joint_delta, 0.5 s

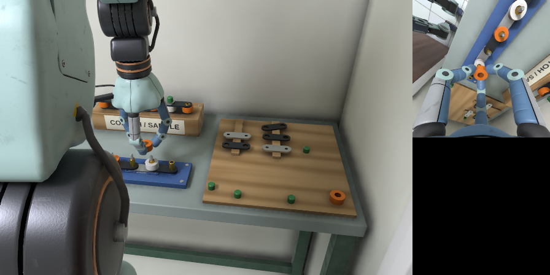R joints -8 16 126 -3 31 8, 365 55 930, -1 -1 -100, 100 5 -1, 20, tips 0 -19 146, 16 9 146, -16 9 146. Torso joints 285. Base. Camera -169 -153 1326, 81 13 -57, 15 -99 -1

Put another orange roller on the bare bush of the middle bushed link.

R456519496497484572485t500510496i487493493m513492494 B500500500
